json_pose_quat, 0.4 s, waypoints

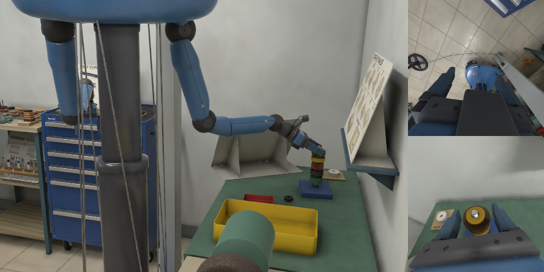R 121 -812 1015, -19 -85 -50, -97 22 0, 71. L 523 199 1006, 0 0 -100, 0 -100 0, 94. Base. Camera -1531 -89 1568, 95 -13 -28, -13 -99 2
{"right": {"position": [0.121, -0.812, 1.015], "rotation": [0.392, 0.537, -0.677, 0.314], "gripper": 0.071}, "left": {"position": [0.523, 0.199, 1.006], "rotation": [0.000, -1.000, 0.000, 0.000], "gripper": 0.094}, "base": [0.000, 0.000, 0.000]}

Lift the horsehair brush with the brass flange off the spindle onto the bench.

{"right": {"position": [0.121, -0.812, 1.016], "gripper": 0.050}}
